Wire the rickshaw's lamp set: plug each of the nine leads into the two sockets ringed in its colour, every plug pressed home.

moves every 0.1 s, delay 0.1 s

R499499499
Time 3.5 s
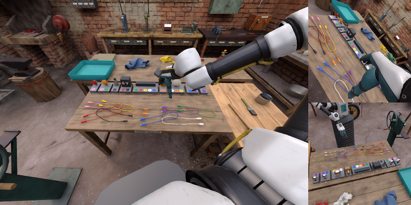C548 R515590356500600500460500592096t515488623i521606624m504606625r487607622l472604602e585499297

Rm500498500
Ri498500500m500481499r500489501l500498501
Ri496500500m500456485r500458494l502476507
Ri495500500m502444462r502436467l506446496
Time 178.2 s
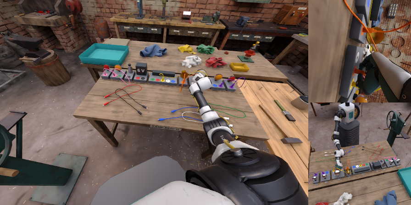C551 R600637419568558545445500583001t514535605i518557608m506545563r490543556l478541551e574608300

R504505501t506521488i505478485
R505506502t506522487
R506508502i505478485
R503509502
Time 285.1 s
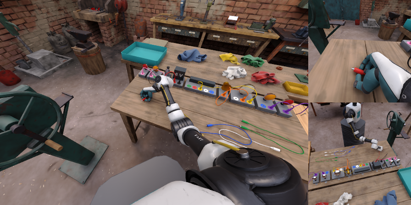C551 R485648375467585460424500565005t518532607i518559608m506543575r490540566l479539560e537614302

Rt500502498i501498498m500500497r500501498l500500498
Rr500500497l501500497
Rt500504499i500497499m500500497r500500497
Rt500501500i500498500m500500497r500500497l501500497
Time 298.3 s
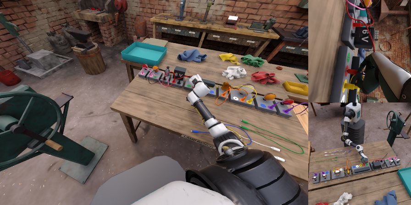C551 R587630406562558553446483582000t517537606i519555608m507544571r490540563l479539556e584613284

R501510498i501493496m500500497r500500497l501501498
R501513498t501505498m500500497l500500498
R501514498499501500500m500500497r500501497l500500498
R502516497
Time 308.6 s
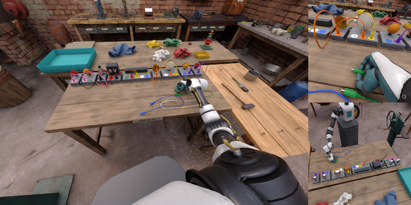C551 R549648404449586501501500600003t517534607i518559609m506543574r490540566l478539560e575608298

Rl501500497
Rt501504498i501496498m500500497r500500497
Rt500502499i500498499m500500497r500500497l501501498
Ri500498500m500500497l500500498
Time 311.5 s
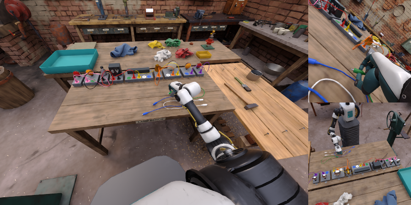C551 R534636384489596524462474589002t518534606i518558608m506545562r490543556l478542551e574619280

B533554502
B533554502
B530549502
B526543502
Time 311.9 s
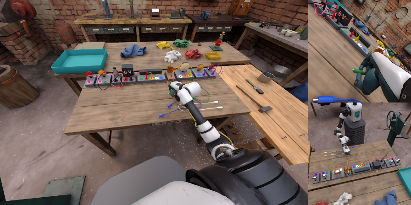C551 R536636384490597524462474589002t518534606i518558608m506545562r490543556l478542551e575618280

B521534502
B514522501
hold
hold
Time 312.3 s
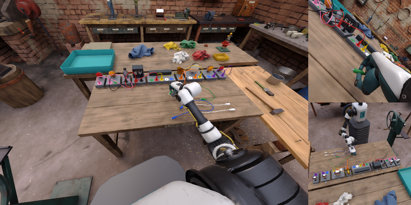C551 R537636384490597524462474589002t518534606i518558608m506545562r490543556l478542551e580618279

hold
hold
hold
hold
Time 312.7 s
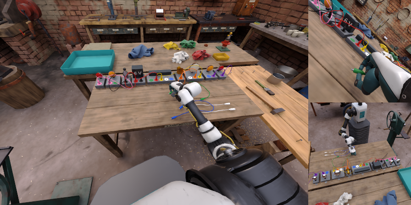C551 R536636384489597524462474589002t518534606i518558608m506545562r490543556l478542551e577618280

hold
hold
hold
hold
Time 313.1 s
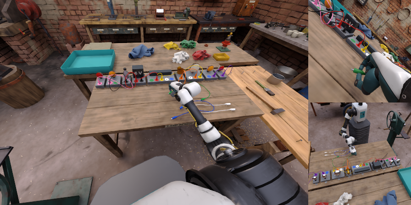C551 R536636384489597524462474589002t518534606i518558608m506545562r490543556l478542551e577618280

hold
R494495504502499498500
R488492509504497495500
R481491516506494491500
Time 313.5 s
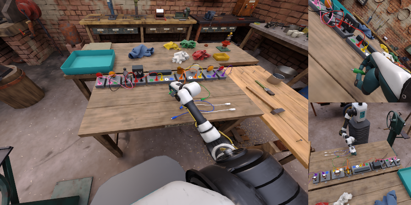C551 R535636385490596525461474588002t518534606i518558608m506545562r490543556l478542551e576619280

R475492520509491488500
R471492524512488484500
R468492526515486480500t500507497i501493496
R468492527517484477500t501508497i502492496
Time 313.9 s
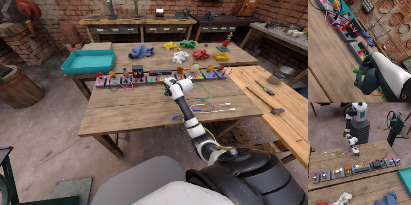C551 R526633394502594535447471579002t518534606i518558608m506545562r490543556l478542551e559622286

R468493527518483476500t501509496i502491495
R468492527519483476500t501510495i502490494
R468493527518483476500t502511494i502489493
R469494528517484477500t502512494i502488493
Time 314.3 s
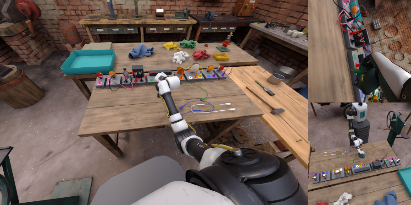C551 R512629408521575563419477554002t518534606i519557608m506545562r490543556l478542551e536620293

R470495529516485479500
R474499529514487482500
R480503527511490486500
R487505521507493492500
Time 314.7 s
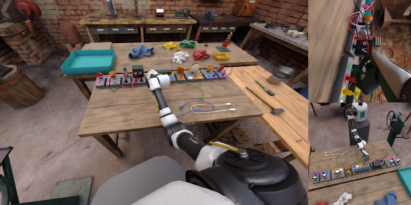C551 R502628420525556579407492535002t518534606i520557608m506545562r490543556l478542551e528616298

R493504514503497497500
R498502506501499499500t500511495i500489494
Rt500507497i499493496
Rt500505498i500494497
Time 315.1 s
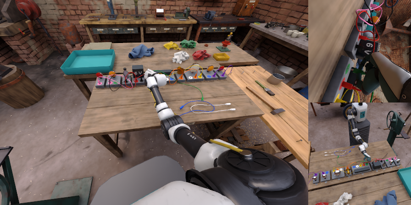C551 R498630427524549584404497529002t518534606i519557608m506545562r490543556l478542551e525611303

hold
R500498499
hold
R500500500499500498500
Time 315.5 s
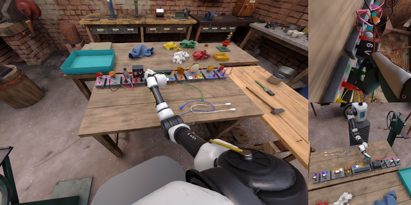C551 R498630427524549584404497529002t518534606i518557608m506545562r490543556l478542551e525611303

R500501501498500496500
R500502500
R500503499
R500504498
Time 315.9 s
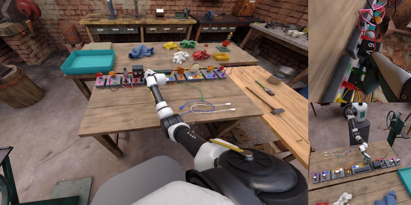C551 R499631427525549583404501529002t518534606i519557608m506545562r490543556l478542551e524609304

R499503499
R499504498
R500504498t500507497i501493497
R501504498t501507497
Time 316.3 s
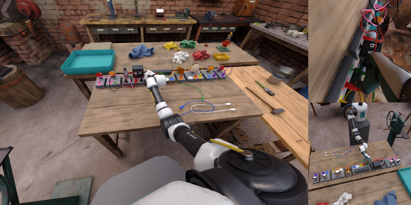C551 R498633427525549583404501529002t517534606i519557608m506545562r490543556l478542551e524610304

Rt501508496i501492496
Rt502509496i502490495
Rt502510495i502489494
Rt502513493i503487492m500500501
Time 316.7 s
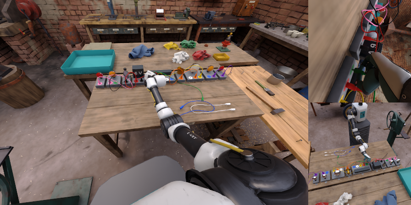C551 R499634428525549583404501529002t517534606i518557608m506545562r490543556l478542551e524610304

R500505498t503518490i504483489
R501507498
R502508498
R502510499i504482489
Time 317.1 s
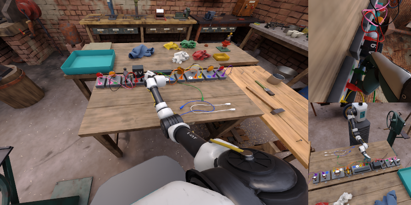C551 R499634428525549584404500529001t517535605i518557608m506545563r490543556l478542551e524610304

R500511498
R499512496
R500513494
R502514493
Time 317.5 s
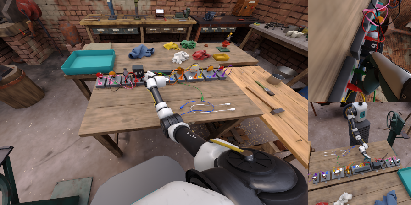C551 R498635428525548584404500529001t515535605i518557608m506545563r490543556l478542551e524609305

R504514494
R505514496
R504514498
R503514498
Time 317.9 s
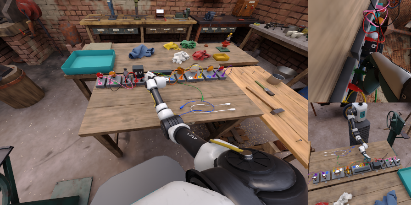C551 R499635428525548584404499529001t515536605i518558608m506545563r490543556l478542551e525610304

hold
R502514497
hold
hold
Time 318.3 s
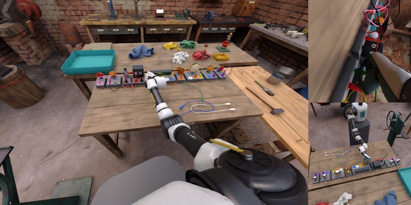C551 R499636428525548584404499529001t515536605i518558608m506545563r490543556l478542551e525610304

R502512497t506520488i505479486
R502511498t506521488i505478485
R503512499
R503514500
R501515499t506521487
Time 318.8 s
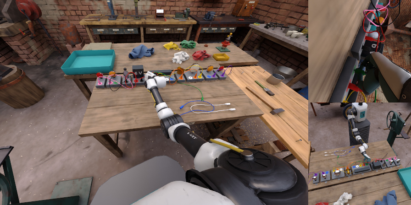C551 R499636428525549584404500529000t515536605i518558608m506545563r490543556l478542551e525610305

R498514497
R499515494
R502516491
R505516493
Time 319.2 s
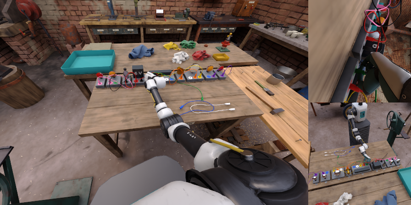C551 R498636428525548584404499529000t514536605i518558608m506545563r490543556l478542551e524610304

R507517495
R505517497
R502516498
hold
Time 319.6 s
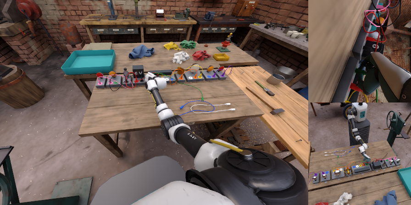C551 R500637428525548584404499529000t514536605i518558608m506545563r490543556l478542551e525611304

hold
R500507499t506520488
R499500501t505512495i503486490m500500502r500499502l500499501
R498498499t502497500i500504497m500499507r500499503l501499503
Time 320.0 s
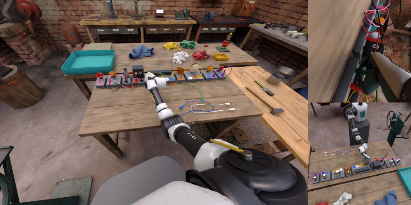C551 R499636428525549584404500529000t515536605i518558608m506545563r490543556l478542551e525610305

R497498496t501484501i498517499m500500508r500497508l501497506
R496495490t499482502i497519500m500500506r500499505l501498507
R495489484t499484502i497516501m500500505
R493482476t500493500i499506500r500500502
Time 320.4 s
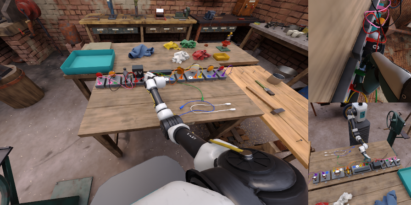C551 R498636425525550583404501529024t516521607i517574607m506544571r490541562l479539558e524612300

R491479471t501499499i500501500r500500502l500500501
R492478471i500499500m500500501r500500502
R497480473498500500500t500501500r500500502
R504479468493500502500
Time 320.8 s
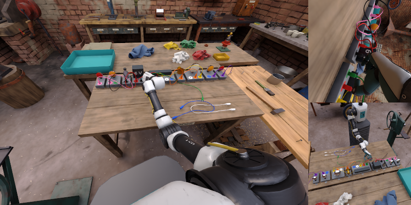C551 R495628414525549583404501529028t517518606i516577607m506544574r490541564l478539559e523618293

R513477463487500504500
R527477458479500506500
R538479457473500508500
R545482459469500509500
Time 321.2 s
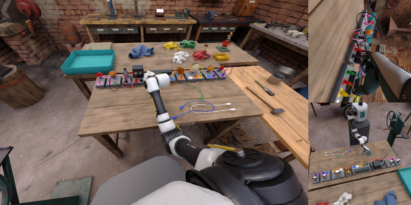C551 R501621401522564573404501528027t516518607i516577607m506544574r490541566l478539559e528621291

R548486462467500510500
R546490467468500509500
R544493470469500509500
R543495471469500509500
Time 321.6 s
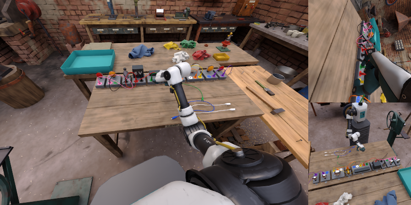C551 R518617384512591540404501528027t516518607i516577607m506544574r490541566l478539559e555615298

R544497470468500510500
R546499468467500510500
R550501466466500510500
R553504464467500510500
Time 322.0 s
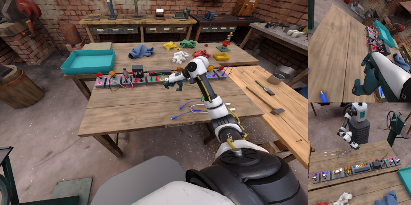C551 R536617371500600497404501527027t516518607i516577607m506544574r490541566l478539559e584600299

R553506464470501510500
R548506467476501508500
R541506471482501506500
R531507476489500503500
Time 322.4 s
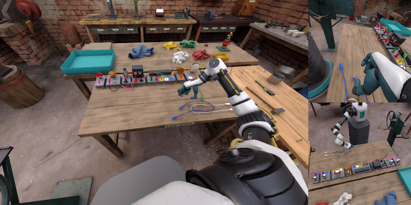C551 R558620354487588455404500527027t516518607i516577607m506544574r490541566l478539559e603583293

R522507482
R511504489499500500500
R504500495
hold
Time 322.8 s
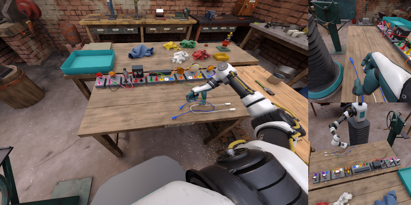C551 R565623347486585449404500527027t516518607i516577607m506544574r490541566l478539559e607578289

hold
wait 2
R499499499
R499500499
hold
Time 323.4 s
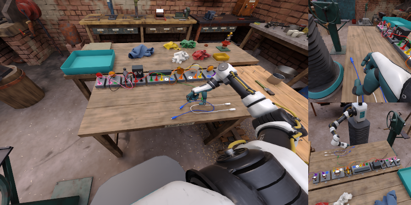C551 R566623347486585449404500527027t516518607i516577607m506544574r490541566l478539559e607579289

hold
hold
B502497500
B506488500
B513476500
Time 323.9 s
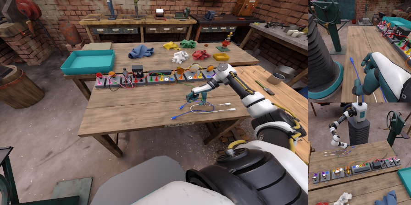C551 R566623348486585449404500527027t516518607i516577607m506544574r490541566l478539559e607579290

B520464500
B525454499
B529447499
B530444499
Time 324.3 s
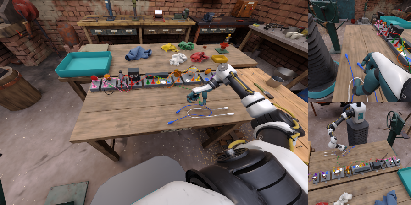C551 R567623348486585449404500527027t516518607i516577607m506544574r490541566l478539559e609579293

B530445500
B527450500
B523458499
B517468499
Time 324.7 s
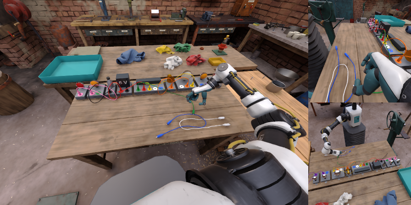C551 R565623347486585449404500527027t516518607i516577607m506544574r490541566l478539559e608578290

B510481500
hold
hold
hold
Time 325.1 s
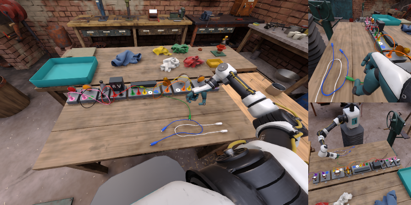C551 R565623346486585449404500527027t516518607i516577607m506544574r490541566l478539559e606578287

hold
hold
hold
hold
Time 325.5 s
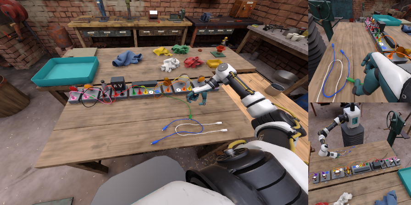C551 R566623348486585449404500527027t516518607i516577607m506544574r490541566l478539559e607579290

hold
hold
hold
R499509494t500501500i500498500
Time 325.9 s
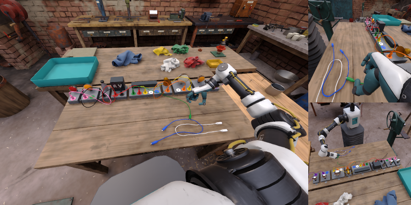C551 R566623347486585449404500527027t516518607i516577607m506544574r490541566l478539559e607579289

R498521490500501500500t500505500i501490501
R496530487500502500500
R496532486501503500500i501495500
R496531487i500497500
